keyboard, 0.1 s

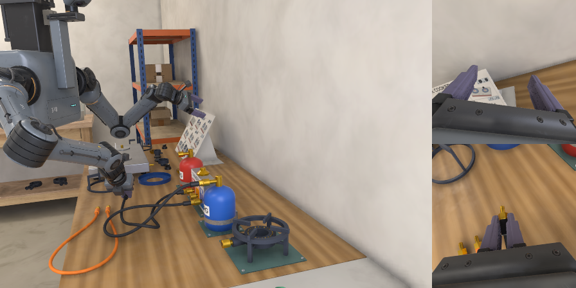R -360 468 1293, 2 71 70, 100 0 -2, 15. L -80 200 1741, 78 43 46, 13 60 -79, 94. Base. Camera 1344, -1 21 98, 100 3 0

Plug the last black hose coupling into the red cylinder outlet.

R> d3 r11 w6 e4 x15
